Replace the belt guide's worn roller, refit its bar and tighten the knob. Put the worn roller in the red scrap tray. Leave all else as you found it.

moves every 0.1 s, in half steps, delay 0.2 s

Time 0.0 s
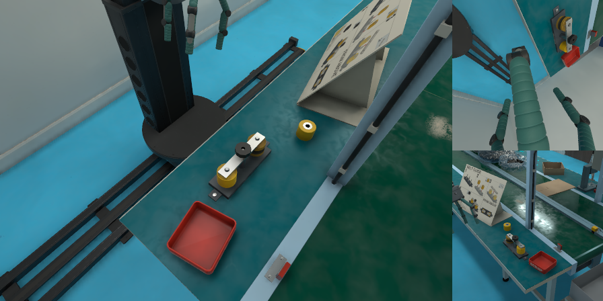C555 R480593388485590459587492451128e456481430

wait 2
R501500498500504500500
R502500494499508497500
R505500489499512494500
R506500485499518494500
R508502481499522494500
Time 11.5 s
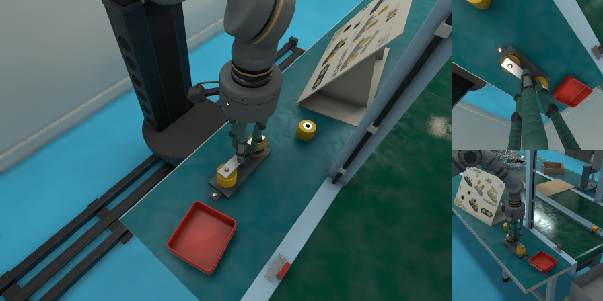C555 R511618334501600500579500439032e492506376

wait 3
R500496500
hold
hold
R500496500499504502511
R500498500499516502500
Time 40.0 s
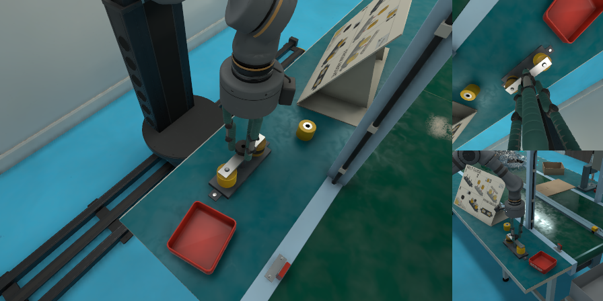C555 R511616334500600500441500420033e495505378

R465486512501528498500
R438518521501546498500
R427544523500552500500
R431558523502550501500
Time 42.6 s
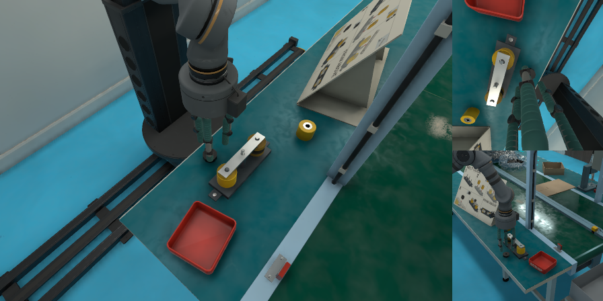C555 R495618340500600499412500453053e487501379

R549496485500414500500
R548502486501418498500
R542504488501426498500
R526514491500456500500
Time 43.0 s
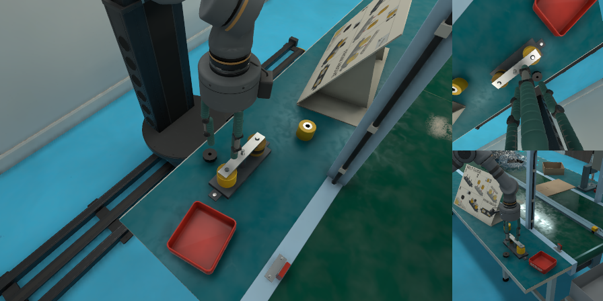C555 R503616337500600500450500413054e491502379

R512520496500486500497
R504518501
R500512500
R500508500
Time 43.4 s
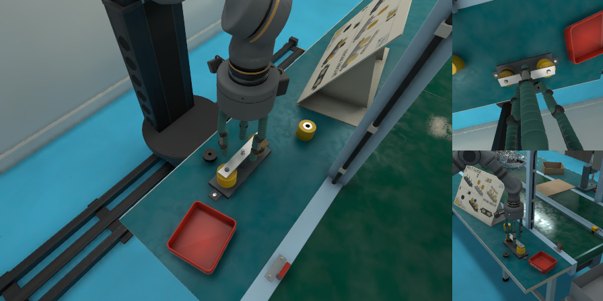C555 R510619335500600501483500401051e494506376

R500506500498500499479
hold
R500500500500500500500
hold
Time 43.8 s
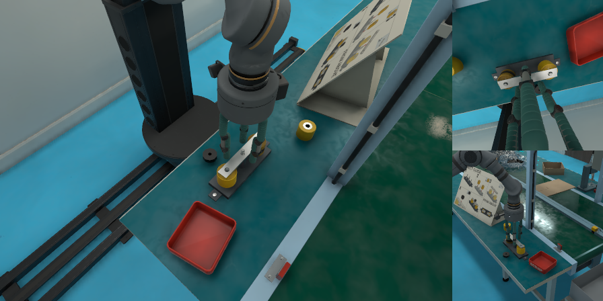C555 R510621335500600500483500401048e494507376

hold
hold
R500500500500500500492
hold
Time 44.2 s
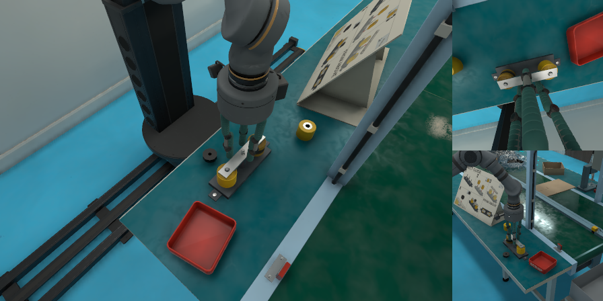C555 R510621335500600500483500401036e494507376

hold
hold
hold
hold
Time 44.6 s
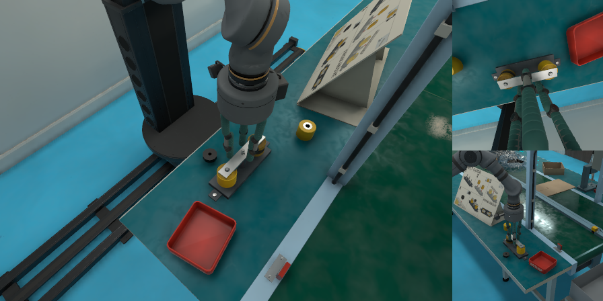C555 R510621335500600500483500401035e494507376

R500480500
R500460500
R499444509
R499440523
R502460554
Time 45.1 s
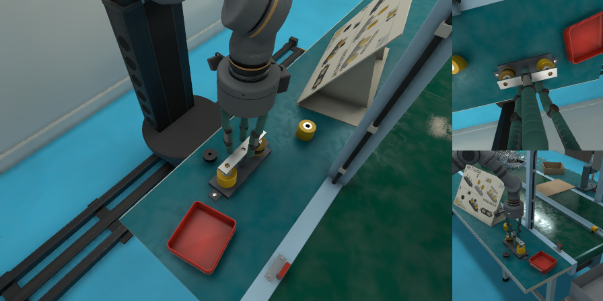C555 R510613336500600500483500401035e493502379

R502490583
R501516595
R500534592
R500558575
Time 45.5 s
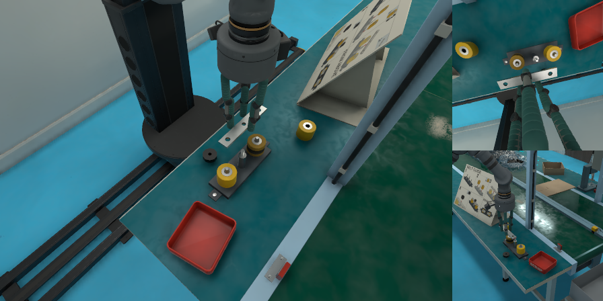C555 R510609352500600499483499401035e493493390

R501576556
R500580532
R501572513
R499552504
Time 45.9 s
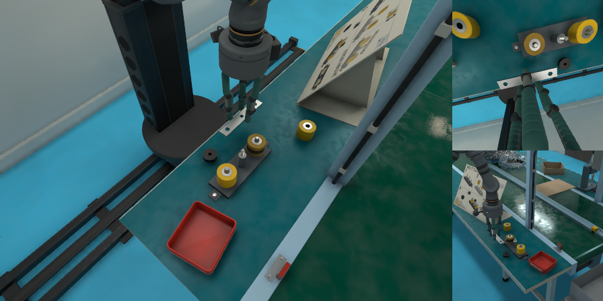C555 R510625364500600500483500401035e499497387

R500534500
R500518500
R500510500
R500506500
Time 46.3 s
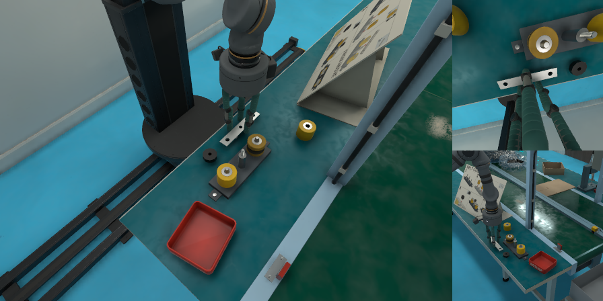C555 R509633365500600500483500401035e501503382

R500504500500500500515
hold
hold
hold
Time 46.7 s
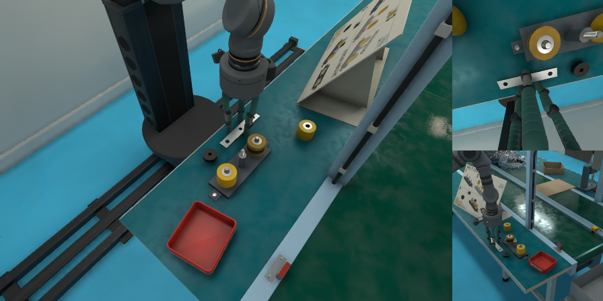C555 R510634365500600500483500401041e501505381

hold
hold
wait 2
R501488498495518497500
R502474497491540496500
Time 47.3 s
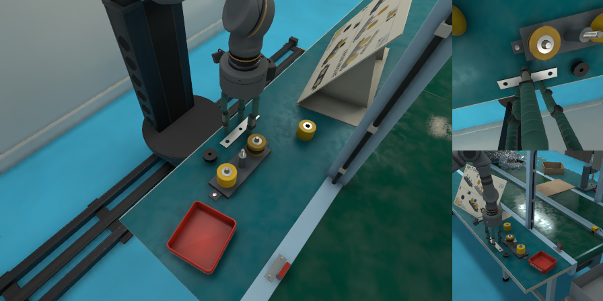C555 R510634365500600500483500401050e501504381

R505464489486560493500
R508462484483574489503
R508472484487566487500
R506486487490552486500
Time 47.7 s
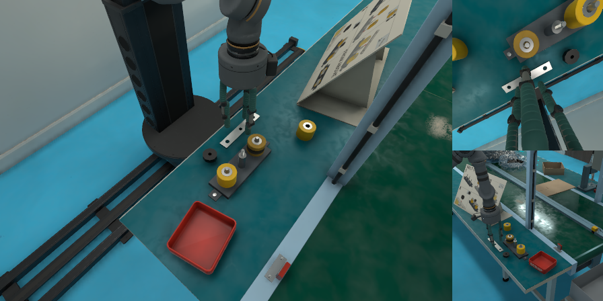C555 R511627363504599489444493418051e501498388

R503492488492546487500
R505492489492546487503
R510490485491556482500
R512490482490566476504
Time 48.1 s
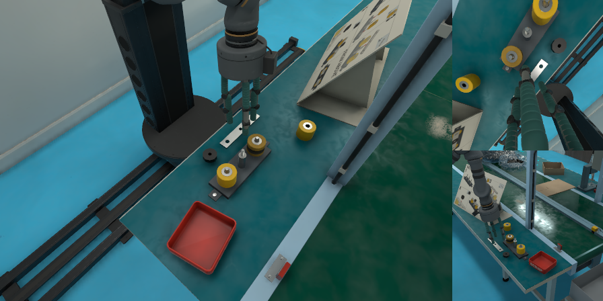C555 R512625360508598480416495446056e499496389

R511492476491574470500
R514492473490578464504
R515494471492580458500
R516494472494580455503
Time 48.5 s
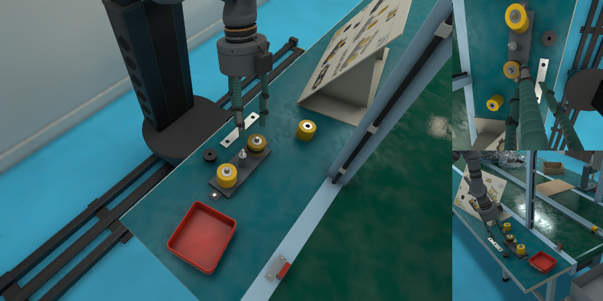C555 R514623355514593467401514497064e499496389

R516494470496580452500
R516494470499578448500
R512498475499568451500
R509504480499554458500
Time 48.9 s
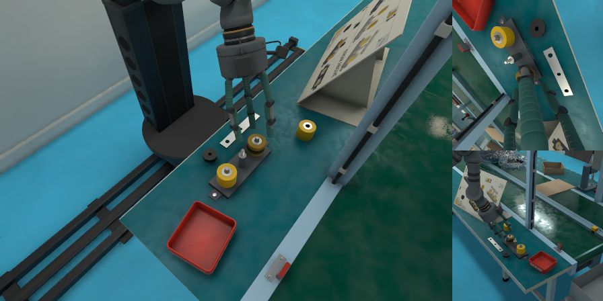C555 R518622349521587455422542545067e500498386

R509508487500544464500
R504516493500530476497
R501522498500516486500
R501520498
